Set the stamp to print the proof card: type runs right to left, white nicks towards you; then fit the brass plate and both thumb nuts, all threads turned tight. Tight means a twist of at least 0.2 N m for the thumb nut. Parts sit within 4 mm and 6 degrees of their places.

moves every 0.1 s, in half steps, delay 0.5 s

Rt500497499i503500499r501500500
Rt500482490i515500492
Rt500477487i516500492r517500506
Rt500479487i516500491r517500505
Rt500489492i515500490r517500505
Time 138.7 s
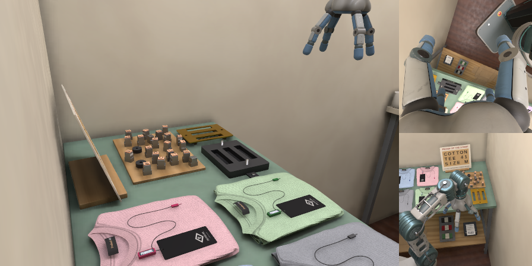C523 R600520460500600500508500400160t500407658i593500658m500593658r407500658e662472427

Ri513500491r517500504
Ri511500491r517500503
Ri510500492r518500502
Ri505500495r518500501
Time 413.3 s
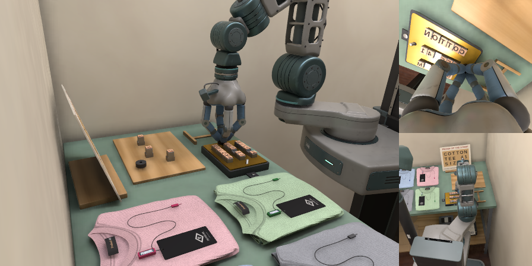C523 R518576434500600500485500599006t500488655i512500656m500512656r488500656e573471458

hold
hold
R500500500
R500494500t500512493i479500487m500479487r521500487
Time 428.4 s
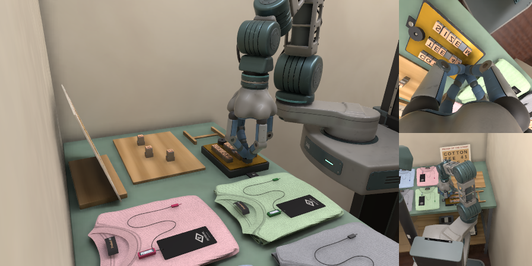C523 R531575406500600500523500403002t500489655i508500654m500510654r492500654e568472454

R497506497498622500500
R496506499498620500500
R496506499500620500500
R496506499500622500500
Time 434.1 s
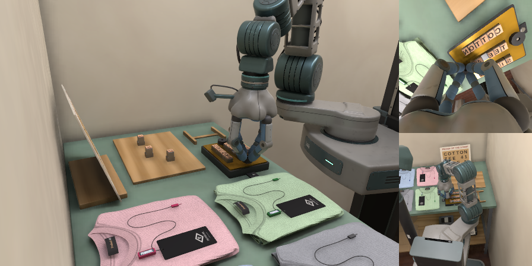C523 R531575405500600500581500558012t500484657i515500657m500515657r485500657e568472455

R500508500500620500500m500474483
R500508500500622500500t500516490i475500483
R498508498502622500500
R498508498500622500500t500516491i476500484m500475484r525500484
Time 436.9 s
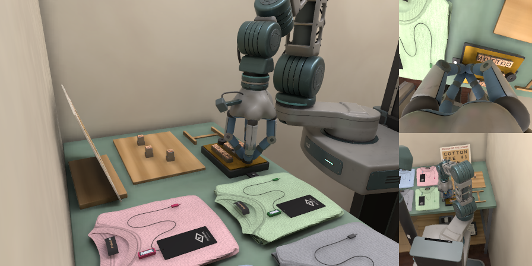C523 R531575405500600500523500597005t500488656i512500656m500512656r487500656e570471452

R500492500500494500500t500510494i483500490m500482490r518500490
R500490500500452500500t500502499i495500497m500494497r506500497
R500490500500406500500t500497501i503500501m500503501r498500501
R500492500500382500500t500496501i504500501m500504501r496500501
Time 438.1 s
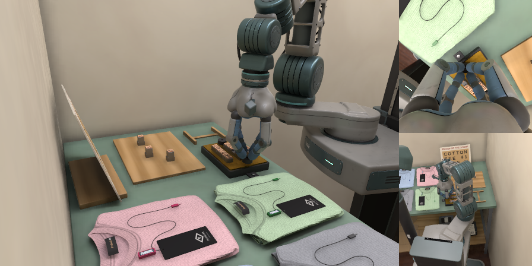C523 R531574405500600500439500579013t500484658i516500657m500516657r484500657e570471453

R500500500500376500500
R500500500502378500500
R500500500502378500500
R500500500500378500500
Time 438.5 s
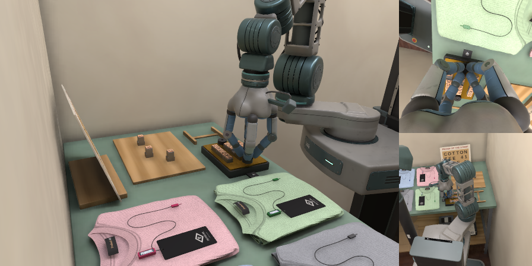C523 R531574405500600500400500502013t500484658i516500657m500516657r484500657e569471454

R500502502500378498500
R500500500500378500500
R500500500500378500500
R500500500500378500500
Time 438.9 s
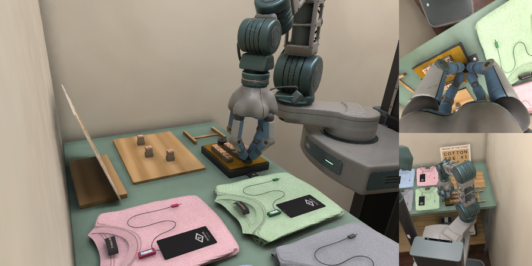C523 R531574405499600500436500423013t500484658i516500657m500516657r484500657e569472454

R500500500500378500500
R500500500500378500500
R500500502500376500500
R500500500500376500500
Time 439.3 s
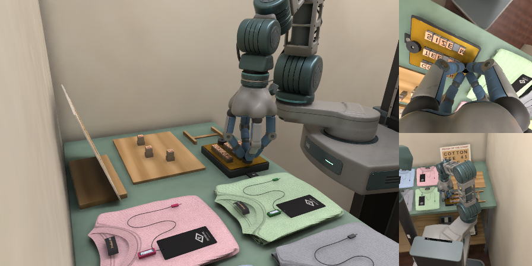C523 R531574405500600500519500402013t500484658i516500657m500516657r484500657e569472455

R500500500500378502500
R500500500500378502500
R500500500500386500500
R500508500500428500500
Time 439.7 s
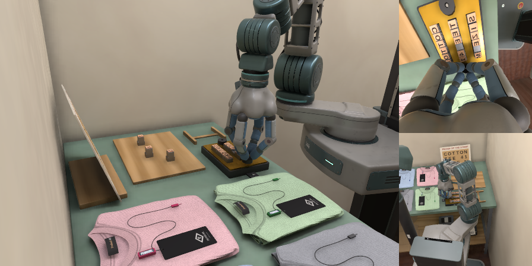C523 R531574405500600500588500453013t500484658i516500657m500516657r484500657e568472455

R500516500500472500500
hold
R500506500
hold
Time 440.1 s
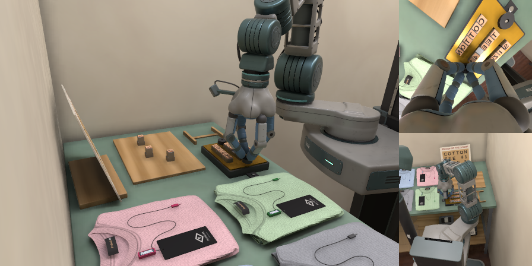C523 R531574406500600500592500539013t500484658i516500657m500516657r484500657e568472455

Rr500500501
R500506500500504500500m500497501r504500501
R500506500500518500500t500505498i492500497m500493497r507500497
R500508500500540500500i492500496
R498508500500574500500t500506497i491500496m500492495r507500495
R498508500500604500500t500505498i493500497m500493497r507500497e496506499
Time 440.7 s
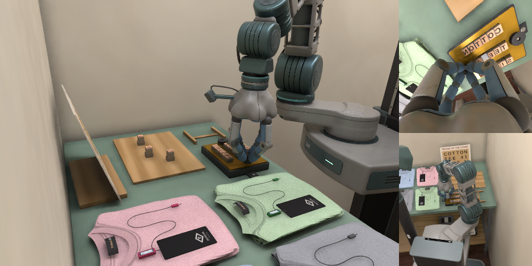C523 R531576405500600500581500558012t500484657i516500657m500516657r484500657e568472454

R500508500500618500500t500505498i492500496m500492496r507500496
R500508500500622500500t500505498i491500496m500491496r508500496
R500508500500622500500t500506497i490500495m500490495r510500495
R500508500500622500500t500507497i489500494m500488494r511500494
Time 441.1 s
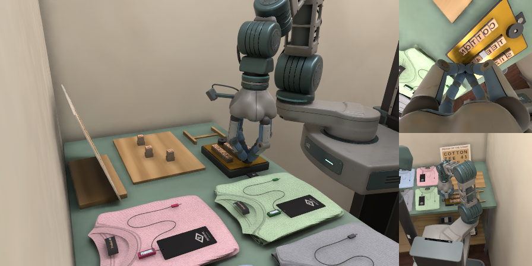C523 R531576405500600500591500541007t500487656i513500656m500513656r488500656e568472454

R498508500500622500500t500507496i487500493m500487493r512500493
R498508500500622500500t500508496i486500493m500486493r513500493
R498510500500622500500t500509495i485500492m500485492r514500492
R498510500500622500500t500510495i484500491m500484491r515500491
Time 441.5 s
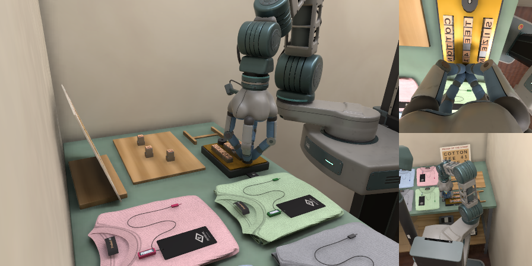C523 R531576405500600500592500460006t500488656i512500656m500513656r488500656e568473455

R498510500500622500500t500510494i483500490m500483490r516500490
R498510500500622500500t500511494i482500489m500482489r517500489
R498510500500622500500t500512493i481500488m500481488r519500488
R498508500500622500500t500513493i480500488m500480488r520500488
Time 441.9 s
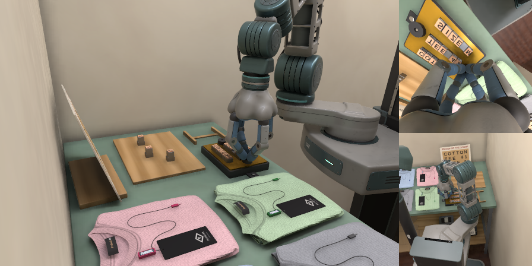C523 R531576406499600500529500404005t500488656i512500656m500513656r488500656e568472454

R498508500500622500500i479500487m500479487r521500487e496502499
R498510500500622500500t500514492i478500486m500478486r522500486
R498510500500622500500t500515491i477500485m500477485r523500485
R498510500500622500500i476500484m500476484r524500484
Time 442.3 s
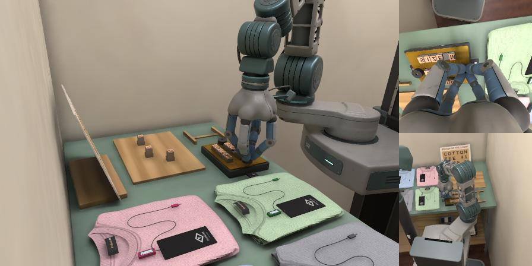C523 R531576406500600500446500416005t500488656i512500656m500512656r488500656e568472454

R498510500500622502500t500516490i475500483m500475483r525500483
R498510500500622502500t500517489i474500482m500474482r526500482
R498510500500622500500
R498510500500622500500
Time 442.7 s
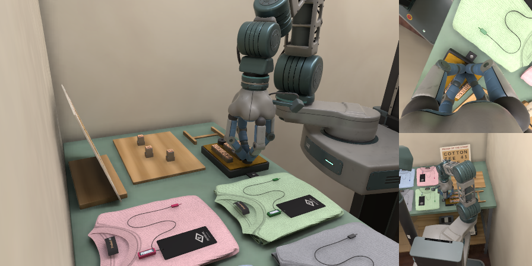C523 R531576405500600500401500486005t500488656i512500656m500512656r488500656e568472454

R498510500500622500500i473500481m500473481
R498510500500622500500e497500497
R498510500500622500500e497500497
R498510500500614500500e499500494
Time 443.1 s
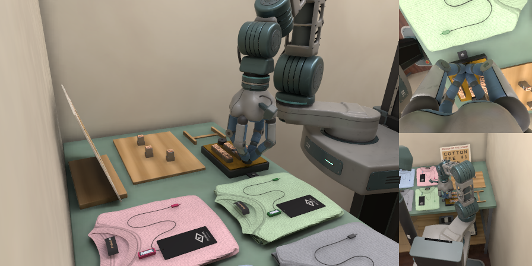C523 R531576405500600500426500567005t500488656i512500656m500512656r488500656e569472453

R498510500500574502500
R498508500500530502500
R498508500500508500500
hold
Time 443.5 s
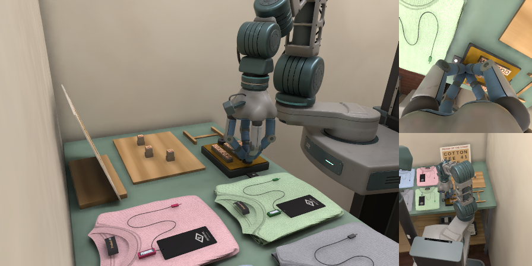C523 R531576405500600500503500600005t500488656i512500656m500512656r488500656e569471452

hold
R498500500i473500482
R498492500500494500500t500513493i479500487m500479487r520500487
R498492500500456500500t500503498i493500496m500492496r507500496
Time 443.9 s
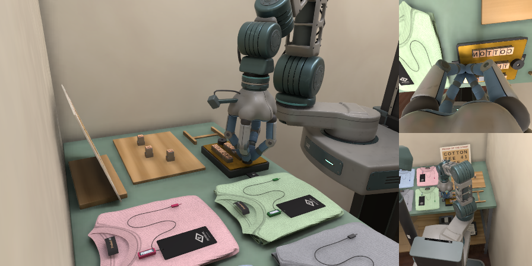C523 R531576405500600500544500590005t500488656i512500656m500512656r488500656e570471452

R498492500500414500500t500497501i503500501m500502501r497500501
R500492500500390500500t500496502i504500502m500504502r496500502
R500494500500386500500t500496502i505500502r496500502
R500500500500386500500i503500501m500503501
R500500500500386500500r499500500
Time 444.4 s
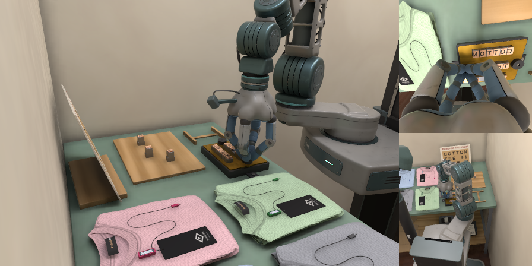C523 R531576405500600500543500590005t500488656i512500656m500512656r488500656e570472452

R500500500500386500500
R500502500500386500500
R500502500500386498500
R500500500500386498500
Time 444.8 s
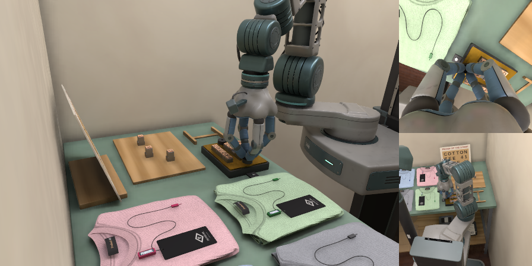C523 R531575405500600500474500596011t500485657i515500657m500515657r485500657e570472453

R500500500500386500500
R500500500500386500500
R500500500500386500500
R500500500500386500500
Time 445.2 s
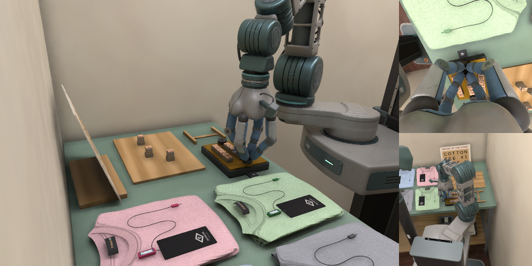C523 R531575405499600500411499546013t500484658i516500657m500516657r484500657e569472454

R500500500500386500500
R500500500502386500500
R500500500502386500500
R500500500500386500500
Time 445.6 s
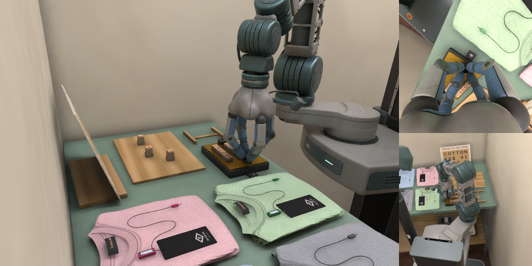C523 R531575405500600500406500465013t500484658i516500657m500516657r484500657e569472454

R500500500500386500500
R500500500500386500500
R500500500500386500500
R500500502500386500500
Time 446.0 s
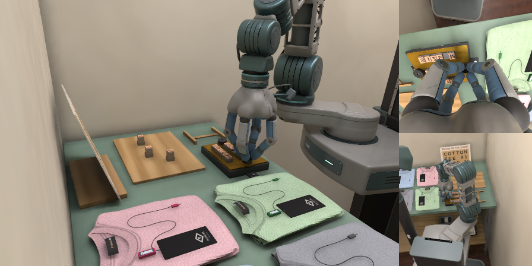C523 R531575405500600500462500407013t500484658i516500657m500516657r484500657e568472454

R500500500500386500500
R500500500500386500500
R500500500500386500500
R500500502500386500500
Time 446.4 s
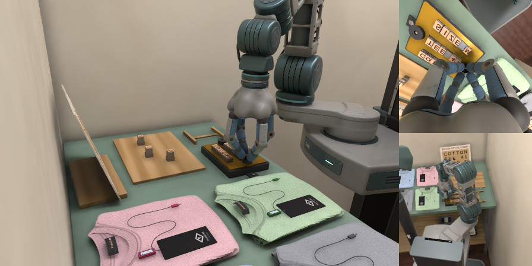C523 R531575405500600500543500410013t500484658i516500657m500516657r484500657e568472455

R500500500500386500500
R500502500500394500500
R500508500500432500500
R500516500500474500500
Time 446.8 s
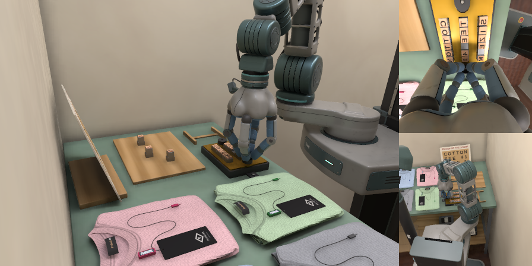C523 R531575405500600500596500471013t500484658i516500657m500516657r484500657e568472455

hold
R500508500
Rr499500501
Ri500500501
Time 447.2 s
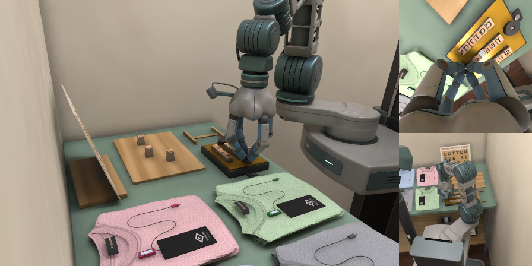C523 R531575405500600500587500549013t500484658i516500657m500516657r484500657e568472455

R500508500500504500500i501500501m500497501r503500501
R500508500500518500500t500505498i493500497m500493497r507500497
R500508500500538500500r506500497
R500508500500574500500t500506497i492500496m500493496r507500496
R500508500500604502500t500505498i493500497m500493497r507500497
R500508500500618500500t500505498i493500497m500492497r507500497
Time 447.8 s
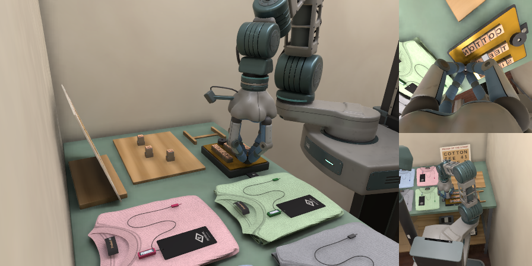C523 R531576405500600500581500559013t500484658i516500657m500516657r485500657e567473454

R500508500500622500500t500505498i492500496m500491496r508500496
R500508500500622500500t500505497i491500495m500490495r509500495e496504499
R500508500500622500500t500506497i490500495m500489494r510500495
R500508500500622500500t500507497i488500494m500488494r511500494
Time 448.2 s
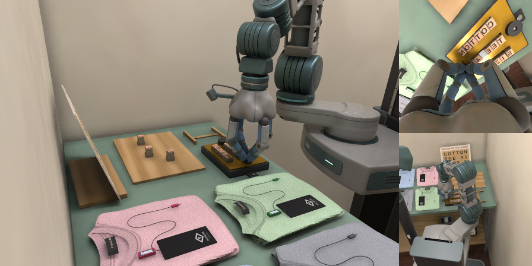C523 R531576405500600500594500535007t500487656i513500656m500513656r488500656e568472454

R500508500500622498500t500508496i487500493m500487493r513500493
R500508500500622500500i486500492m500486492r514500492
R500510500500622500500t500509495i485500491m500484491r515500491
R498510498500622500500
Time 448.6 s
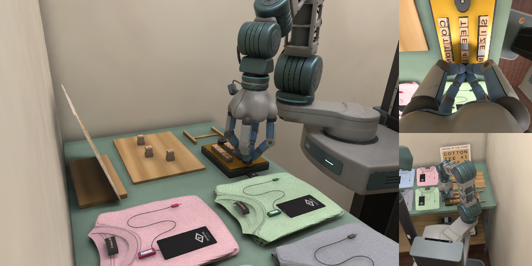C523 R531576405499600500588500452006t500488656i513500656m500513656r488500656e568472455

R498508498500622500500t500511494i483500490m500482489r517500490
R498508498500622500500i482500489m500481489r518500489
R498510498500622500500t500512493i481500488m500480488r519500488
R498510500498622500500t500513493i480500488m500479487r520500487
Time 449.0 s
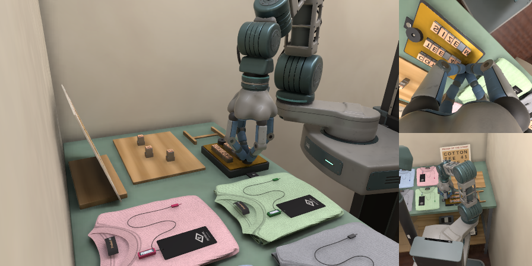C523 R531576406499600500520500402006t500488656i513500656m500513656r488500656e568472454

R498510500498622500500t500514492i479500487m500478486r521500486
R498510500500622500500i478500486m500477485r522500486e496502499
R498510498500622500500t500515491i476500485m500476484r523500485
R498510500500622500500t500516491i476500484m500475484r524500484
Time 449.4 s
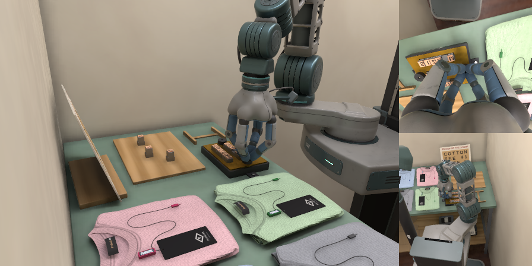C523 R531576406500600500438500421005t500488656i513500656m500513656r488500656e568472454

R498510500500622500500t500516490i475500483m500474482r525500483
R498510500500622500500
R498510500500622502500
R498510500500622502500
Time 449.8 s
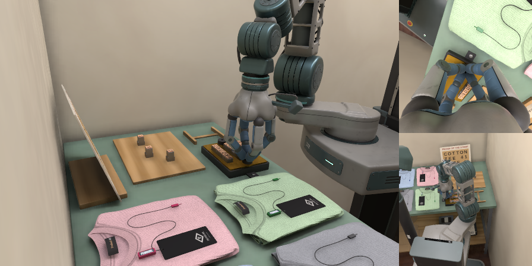C523 R531576405500600500400500496005t500488656i512500656m500513656r488500656e568472453

R498510500500622500500
R498510500500622500500t500517489i474500482m500473481r526500482
R498510500500614500500e497500495
R498510500500574502500e495500497
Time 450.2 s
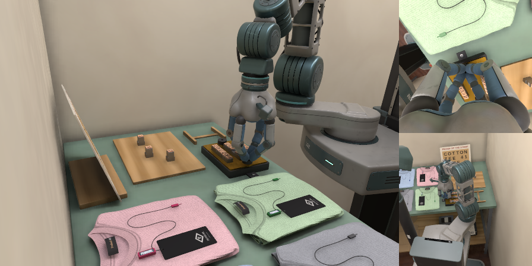C523 R531576405500600500432500573005t500488656i512500656m500513656r488500656e569472453

R498508500500530500500
hold
hold
R498500500500502502500
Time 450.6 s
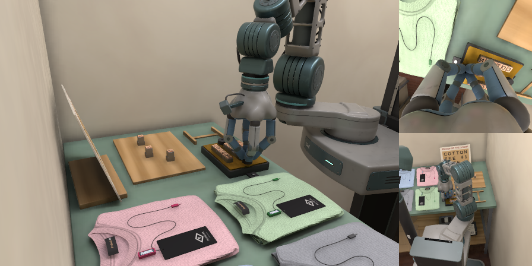C523 R531576405500600500512500599005t500488656i512500656m500513656r488500656e570472452

R498492500500494502500t500513493i480500488m500479487r520500488
R498492500500452500500t500503498i493500496m500492496r507500496
R498492500500408500500t500497501i502500501m500502501r497500501
R498492500500384500500t500496502i504500502m500504502r496500502
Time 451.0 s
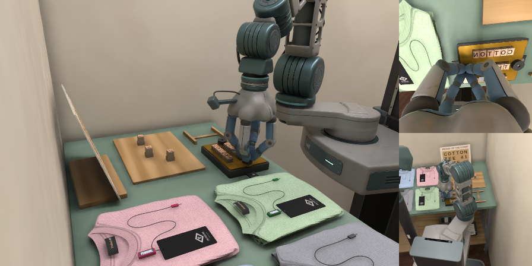C523 R531576405500600500543500590005t500488656i512500656m500513656r488500656e569471452

R500494500500378500500t500496502r496500502
R500500500500376500500m500503501r497500501
R500502500500376500500
R500502500500378500500
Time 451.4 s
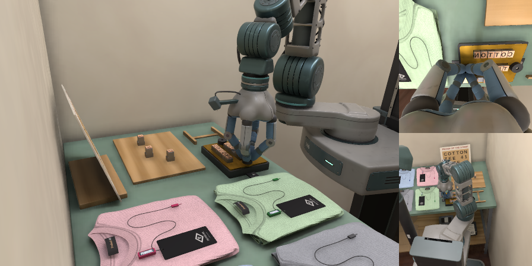C523 R531576405500600500530500595005t500488656i512500656m500513656r488500656e569472452

R500500500500378498500
R500500500500378498500
R500500500500376500500
R500500500500376500500
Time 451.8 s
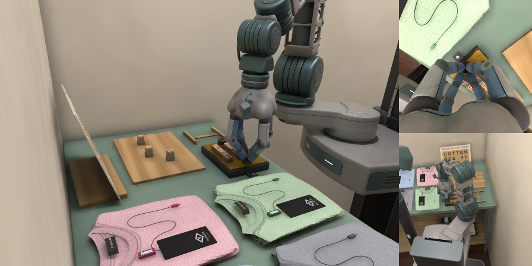C523 R531575405500600500447500585012t500484657i516500657m500516658r484500658e569472453

R500500500500378500500
R500500500500378500500
R500500500500378500500
R500500500500378500500
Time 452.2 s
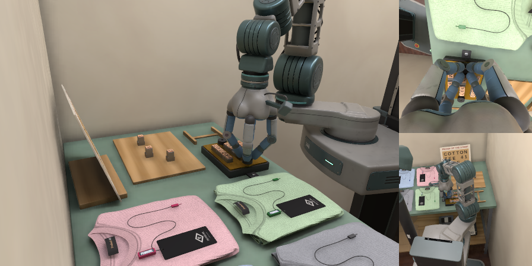C523 R531575405500600500401500512013t500484658i516500657m500516658r484500657e569472454

R500500500500378500500
R500500500500376500500
R500500500502376500500
R500500500502378500500
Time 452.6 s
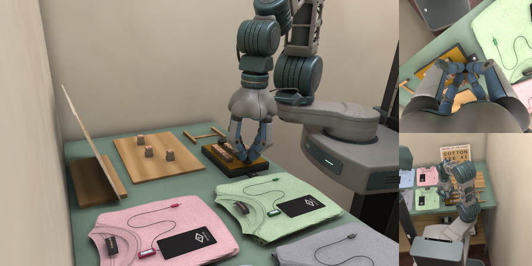C523 R531575405500600500428500430013t500484658i516500657m500516658r484500657e568472454

R500500500500378500500
R500500502500378500500
R500500500500378500500
R500500500500378500500
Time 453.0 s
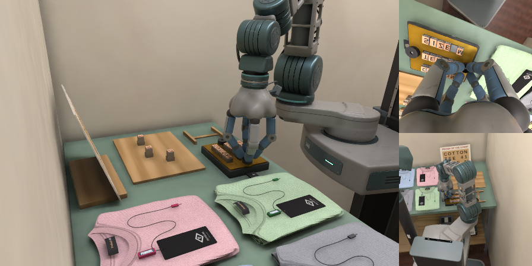C523 R531575405500600499509499400013t500484658i516500657m500516658r484500657e568472455

R500500500500378500500
R500500502500378500500
R502502500500384500500
R502510500500426500500
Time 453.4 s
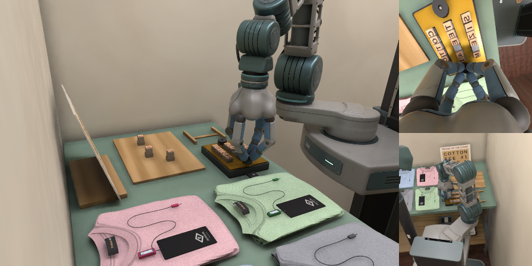C523 R531575406500600500583500445013t500484658i516500657m500516658r484500657e568472455

R500516500500472500500
hold
hold
hold
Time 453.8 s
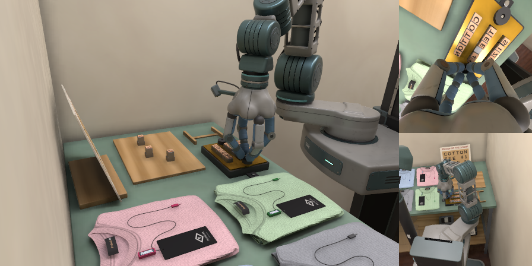C523 R531575406500600500595500530013t500484658i516500657m500516658r484500657e568472455

R500508500500518500500t500504498i495500497m500494497r505500497
R498508500500540500500t500505498i493500497m500492497r508500497
R498508500500570500500t500505498m500492497
R500508500500594500500t500505498i492500497m500492496r508500497
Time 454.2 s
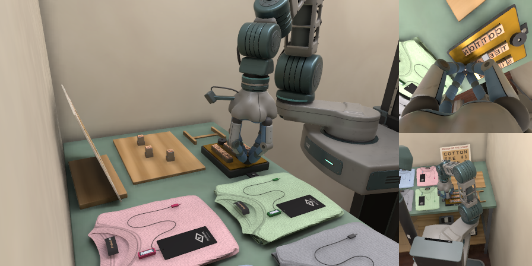C523 R531576405500600500580500559013t500484657i515500657m500516657r484500657e567472454

R500510500500606500500t500505498i493500497m500491496r507500497
R500510500500608500500t500504498i491500496m500491496r508500496e496504501
R500510500500608500500t500505497i490500495m500490495r509500495
R500510500500608500500t500506497i489500494m500489494r510500494
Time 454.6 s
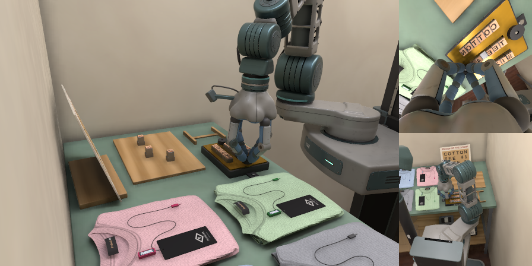C523 R531576405500600500590500543010t500486657i514500656m500515657r485500656e567472454

R500510500500610500500i488500494m500488494r511500494
R500510500500610500500t500507496i487500493m500487493r512500493
R500510500500610500500t500508496i486500492m500485492r514500492
R500510500500608500500t500509495i485500491m500484491
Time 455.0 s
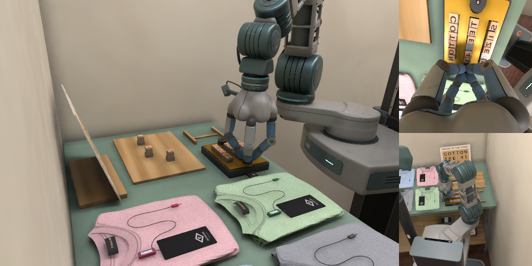C523 R531576405500600500596500471006t500488656i513500656m500513656r487500656e568472454

R498510500500608500500i483500491r516500491
R498510500500606500500t500510494i482500490m500482489r517500490
R498510498500592500500t500511494i481500489m500481489r518500489
R498510498500574500500t500512493i480500488m500480488r519500488
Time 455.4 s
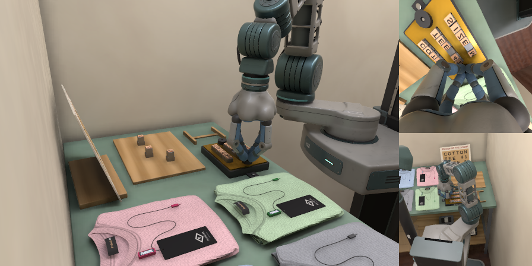C523 R531576406500600500548500412006t500488656i513500656m500513656r487500656e567472454

R498510498500564500500i479500487m500479487r520500487
R498510498500564500500t500513492i478500486m500478486r521500486
R498508498500564500500t500514492i477500485m500477485r522500486
R498508498500562500500i476500485m500476485r523500485
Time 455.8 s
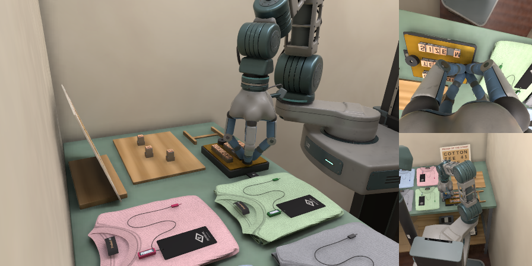C523 R531576406500600500476500403006t500488656i513500656m500513656r487500656e568472454

R498508500500562502500t500515491i475500484m500475484r524500484
R498508500500564502500t500516490i474500482m500474482r525500483
R498508500500564500500t500517490i473500482m500473482r526500482
R498508500500564500500t500517489i472500481m500472481r527500481
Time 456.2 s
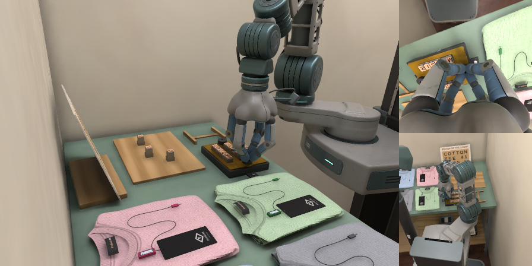C523 R531576406500600500435500424006t500488656i513500656m500513656r487500656e568472454

R498508500500562500500t500518489i471500480m500471480r528500480
R498508500500562500500t500519488i470500479m500470479r529500479
R498508500500564500500
R498508500502564500500
